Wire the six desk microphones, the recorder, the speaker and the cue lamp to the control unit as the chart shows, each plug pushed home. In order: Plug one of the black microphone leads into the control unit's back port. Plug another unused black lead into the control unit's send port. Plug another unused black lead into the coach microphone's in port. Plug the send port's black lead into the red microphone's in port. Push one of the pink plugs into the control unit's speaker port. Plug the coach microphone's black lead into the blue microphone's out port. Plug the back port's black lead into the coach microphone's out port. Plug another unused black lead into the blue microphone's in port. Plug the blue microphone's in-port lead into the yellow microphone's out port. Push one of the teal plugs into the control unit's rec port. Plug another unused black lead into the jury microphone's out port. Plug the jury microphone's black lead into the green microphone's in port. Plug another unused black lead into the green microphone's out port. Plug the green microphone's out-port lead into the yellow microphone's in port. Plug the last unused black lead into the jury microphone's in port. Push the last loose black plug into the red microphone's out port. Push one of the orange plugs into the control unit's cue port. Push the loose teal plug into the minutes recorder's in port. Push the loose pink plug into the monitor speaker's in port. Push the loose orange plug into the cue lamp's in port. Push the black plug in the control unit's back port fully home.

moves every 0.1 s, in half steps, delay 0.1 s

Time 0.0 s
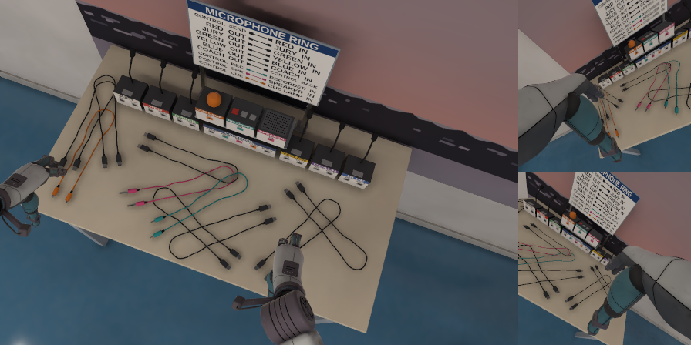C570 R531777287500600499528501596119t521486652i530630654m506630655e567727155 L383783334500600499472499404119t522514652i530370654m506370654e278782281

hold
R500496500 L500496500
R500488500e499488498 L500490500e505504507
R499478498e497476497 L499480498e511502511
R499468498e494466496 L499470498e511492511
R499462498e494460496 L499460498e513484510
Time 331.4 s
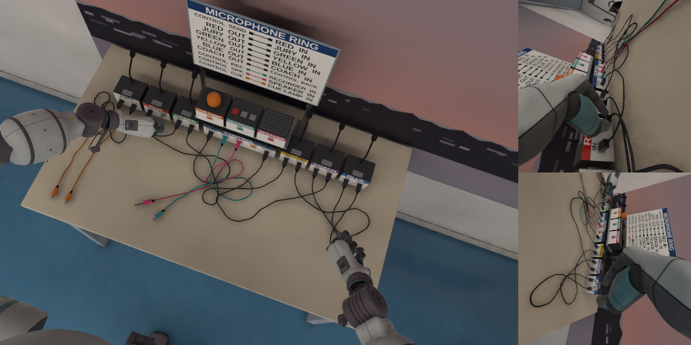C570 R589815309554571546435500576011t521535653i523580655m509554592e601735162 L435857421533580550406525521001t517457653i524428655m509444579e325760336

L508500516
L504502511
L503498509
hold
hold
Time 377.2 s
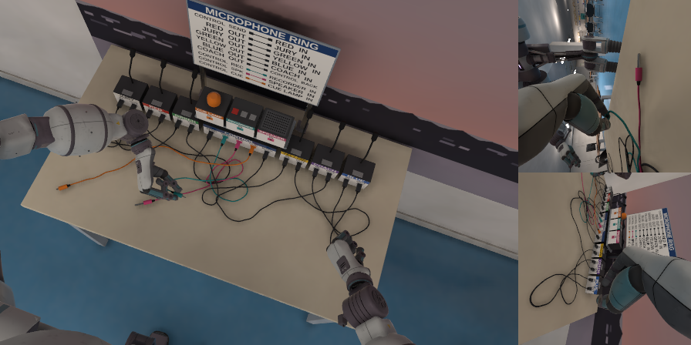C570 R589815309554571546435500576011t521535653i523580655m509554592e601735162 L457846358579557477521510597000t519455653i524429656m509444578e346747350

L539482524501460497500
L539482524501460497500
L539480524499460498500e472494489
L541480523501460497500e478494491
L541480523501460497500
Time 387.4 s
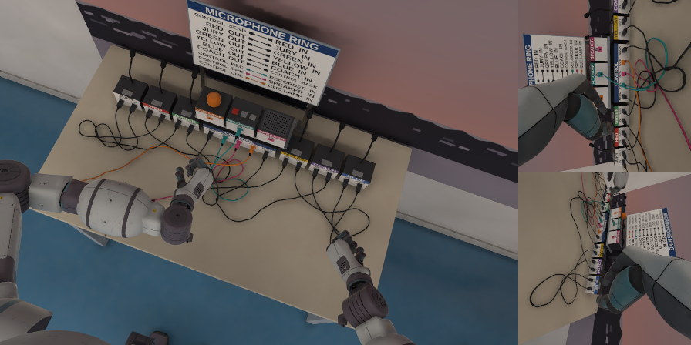C570 R589815309554571545435500576011t521535653i523580655m509554592e601735162 L462829370452558566424510436011t521464653i523419654m509446593e357787339

L457508475501462502500e526530488
L464506477501468502500e521538482
L472504481501472502500e512572453
L481508483501478502500e509608420
L483508487501482502500e506616402
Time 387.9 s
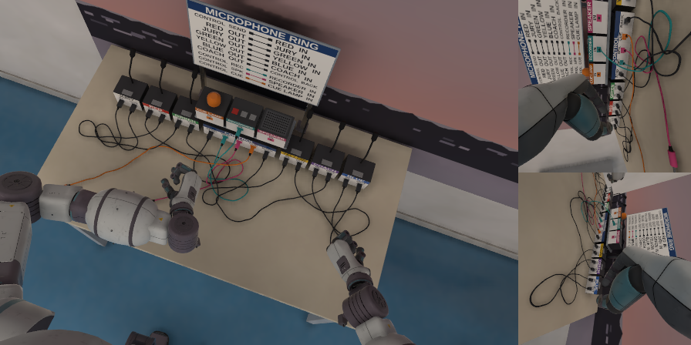C570 R589815309554571545435500576011t521535653i523580655m509554592e601735162 L452831363435558549445510417011t521464653i523419654m509446593e360802329

L482508492501486502500e509594414
L483510494503488501500e509568433
L487508494503488503500e513554442
L486508492503486503500e518554440
L481516490501478502500e533572411
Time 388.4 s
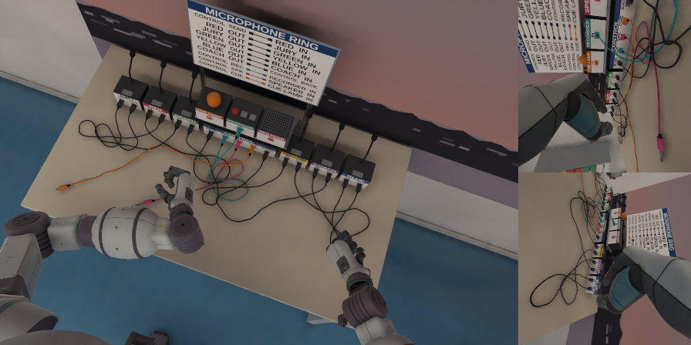C570 R589815309554571546435500576011t521535653i523580655m509554592e601735162 L447832361429558541456510411011t521464653i523419654m509446593e363821310

L474530486501470502500e550588381
L471536485501464502500e564584374
L473542484501460502500e570568385
L474544488501460502500e573552398
L474544488501462504500e569538411
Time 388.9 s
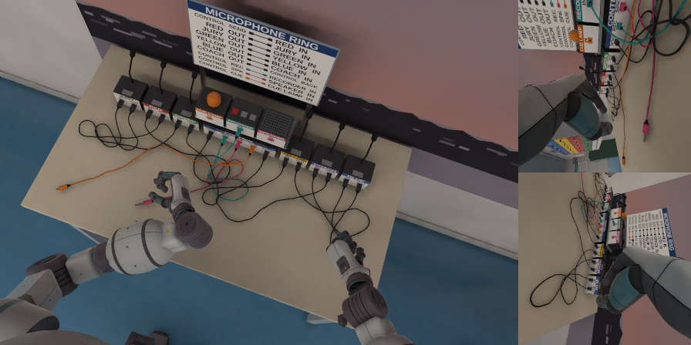C570 R589815309554571546435500576011t521535653i523580655m509554592e601735162 L440840356421559517485509402011t521464653i523419654m509446593e379840282

L474548488501468504500e556528426
L477550489503472503500e544520441
L482554492503478501500e538516446
L487554494501484502500e536512446
L490548495501490502500e525508459
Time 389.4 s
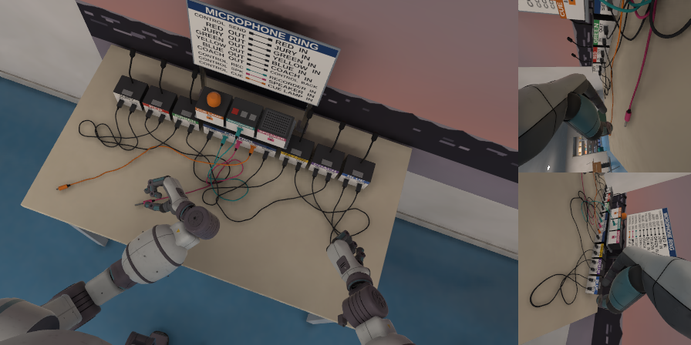C570 R589815309554571545435500576011t521535653i523580655m509554592e601735162 L434853353418558496512510401011t521464653i523419654m509446593e391845265

L492538496500492500500
L497522497
L500508500
L500502500
hold
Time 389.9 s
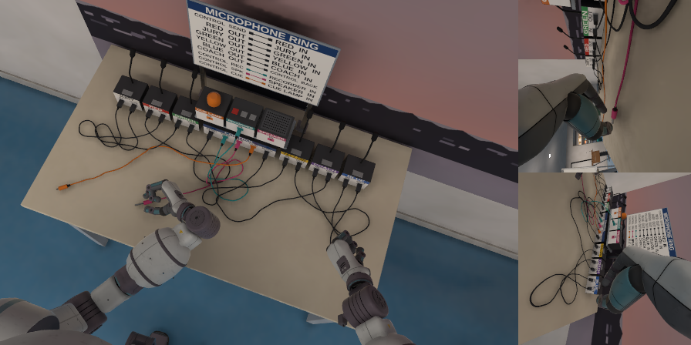C570 R589815309554571545435500576011t521535653i523580655m509554592e601735162 L433859352418557492516509402011t521464653i523419654m509446593e393846262

hold
hold
L501502502500498500500
L502502506500492500500e523500498
L503502509500488500500e538498494
L504504511501484502500e547498495
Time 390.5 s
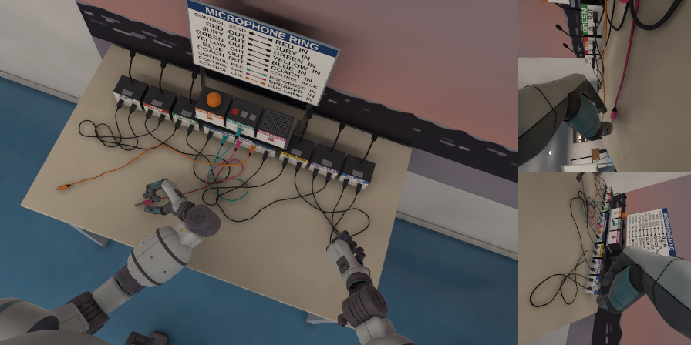C570 R589815309554571545435500576011t521535653i523580655m509554592e601735162 L433860353419557488521509403011t521464653i523419654m509446593e397846262

L504506511501484502500e542496499
L503510508500490500500e528498500
L502508506502496499500
L498512501
L498512501500500500500
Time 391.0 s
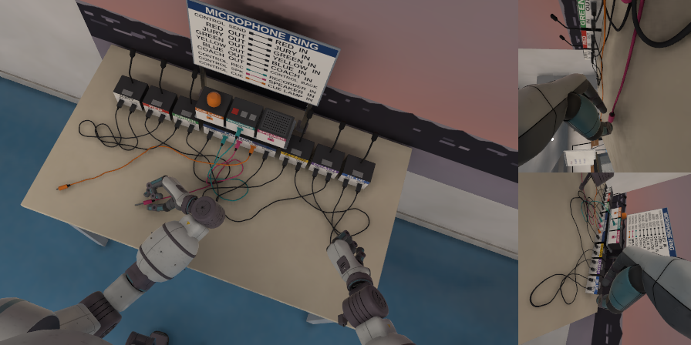C570 R589815309554571545435500576011t521535653i523580655m509554592e601735162 L433862355420557482529510405011t521464653i523419654m509446593e404845262

L500512500
L500510500
L500508500
L500506500
L500506500
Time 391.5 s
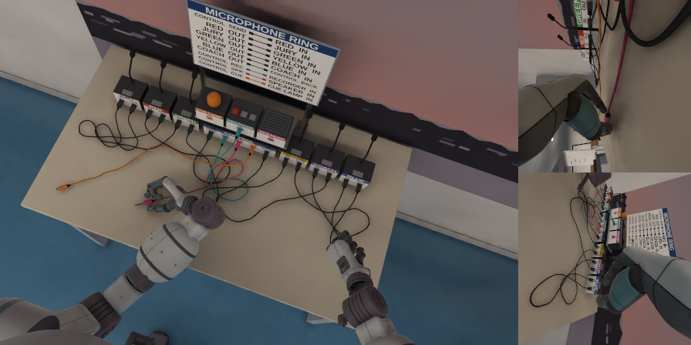C570 R589815309554571545435500576011t521535653i523580655m509554592e601735162 L433864355420557481529510405011t520464653i523419654m509446593e404845261

L500500500
Lt503501500
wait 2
Lt503501500
hold
Lt503501501
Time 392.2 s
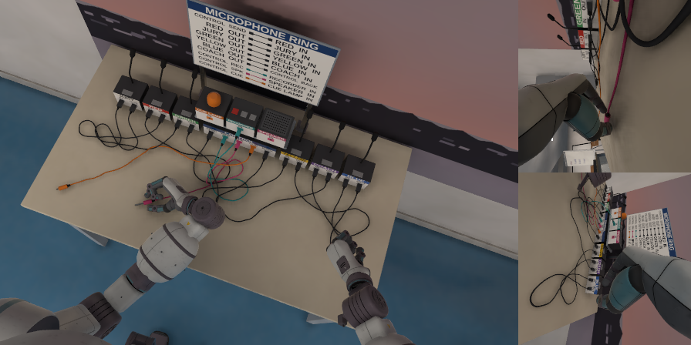C570 R589815309554571545435500576011t521535653i523580655m509554592e601735162 L433864355420557482529510405011t521464653i523419654m509446593e404845261

L500504500
L499510498
hold
L497508499t505501501
Lt506502501
Lt507502501
Lt506500501i500499501
Lt504496500i500503500
Lt503495500i500505500
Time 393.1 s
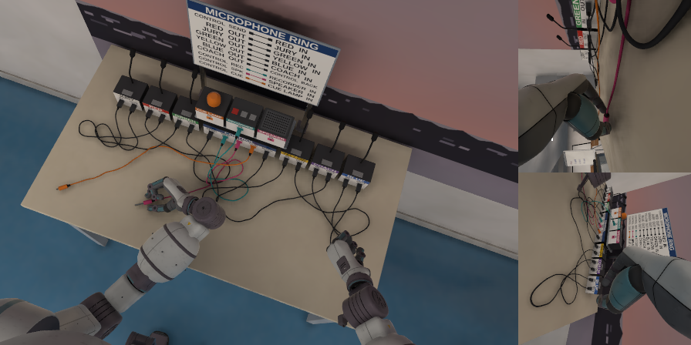C570 R589815309554571545435500576011t521535653i523580655m509554592e601735162 L434864354420557481529509405010t518463653i523418655m509446593e404845261

Lt503494500i501506500
Li501505500
Lt504494500i501506500
Lt503494500i501507500
Lt503494500i501508500
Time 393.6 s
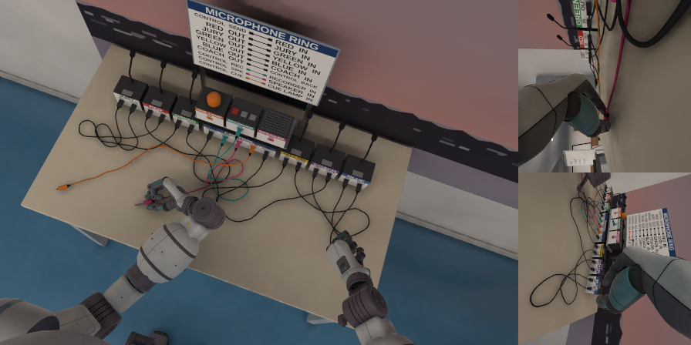C570 R589815309554571546435500576011t521535653i523580655m509554592e601735162 L433864355420557482529510405002t519457653i523424656m509446593e404845261

Lt503499500i501506499
Lt503496498i501508497
Lt503492497i502511496m500500496
Lt503489497i502513496
Lt503491498m500500496
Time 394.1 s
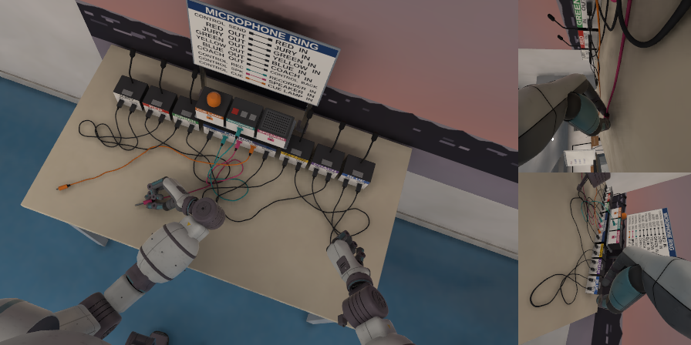C570 R589815309554571545435500576011t521535653i523580655m509554592e601735162 L433864355420557482529511405000t519454653i524425656m509446590e404845261

Li502513496m500500496
Lm500500496
hold
Lm500500496
Li502514496
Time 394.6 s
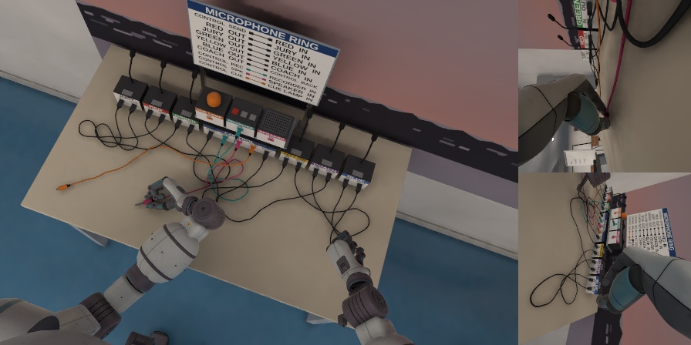C570 R589815309554571545435500576011t521535653i523580655m509554592e601735162 L433864355420557482529511405000t519454653i524425656m509446585e404845261

L499502498t503486495i503519493m500500496
L499494498500502500500t504484494i504522492m500499497
L501482497500508500500
L504468500499512498500t503486496i503517495m500499498
L513464501499520498500t502491498i501511497
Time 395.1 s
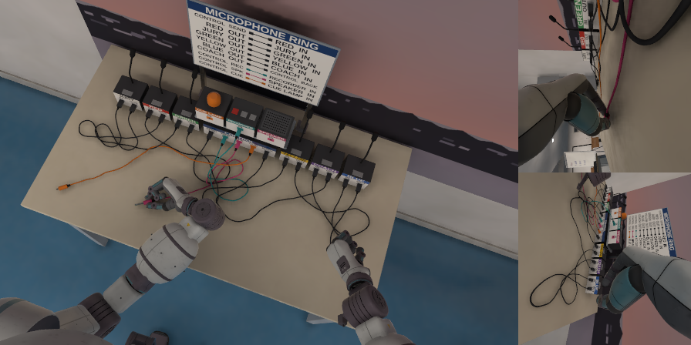C570 R589815309554571545435500576011t521535653i523580655m509554592e601735162 L434862355419557485526511404000t520454653i525427655m509444579e402845261

L522466502500528500500t502492498i501510497
L528470500498534501500t502490497
L531470503498536501500t502488496i502511496
L532470505500538500500t502486496i502513496
L534472505500538500500t503485495i503515495e460500506
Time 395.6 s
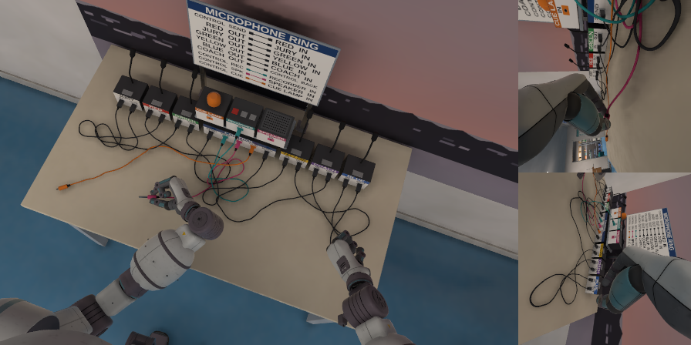C570 R589815309554571546435500576011t521535653i523580655m509554592e601735162 L440853356418557507498509400000t519455653i524427655m509444578e395846260

L537470508500538500500t503483495i503517494
L541468513500538500500t503482494i503519493
L547466517500540500500
L551464517500540500500
L550462520499538498500t504482494e474492535
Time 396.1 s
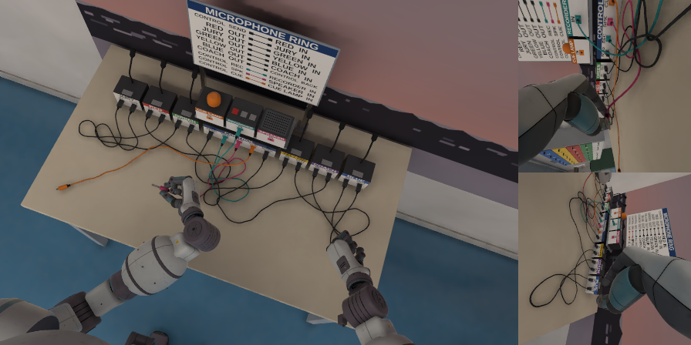C570 R589815309554571546435500576011t521535653i523580655m509554592e601735162 L452845360425557535464509407000t519454653i524428655m509444578e388845264

L550462520499538498500e460484564
L549462523499540498500e456480572
L549464523499540498500e466482557
L548464521499538498500e483490530
L548462521499538498500e487490524
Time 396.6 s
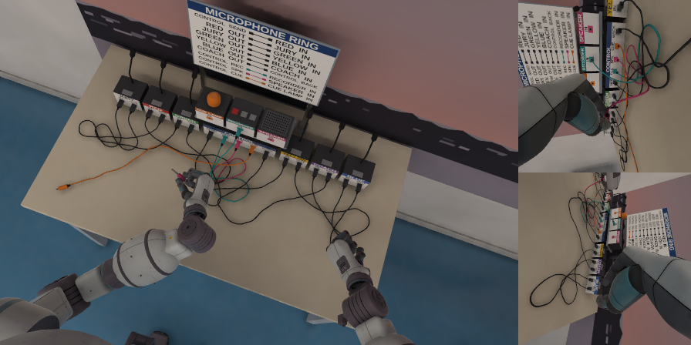C570 R589815309554571545435500576011t521535653i523580655m509554592e601735162 L465835366442557558435509425000t519454653i524428655m509444578e381841277

L550462520499540498500
L551464522499540498500
L552474519499540498500
L555482516499540498500
L560490508499540498500
